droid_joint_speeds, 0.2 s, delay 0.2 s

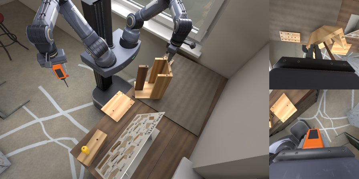R joints 10 -31 -34 101 -32 91 -17, 102 -501 353, 0 0 -100, -50 -86 0, 42. L joints -11 43 40 70 -40 92 56, 482 -1 327, 1 0 -100, 8 -100 0, 6. Torso joints 590. Base. Camera 653 -681 970, -26 47 -84, 79 60 9

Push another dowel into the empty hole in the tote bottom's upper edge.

[0.00, 0.00, 0.00, 0.00, 0.00, 0.00, 0.00, 0.71, -0.01, 0.01, 0.00, -0.03, 0.00, 0.02, -0.01, 0.84, 0.000, 0.000, 0.000, 0.00]
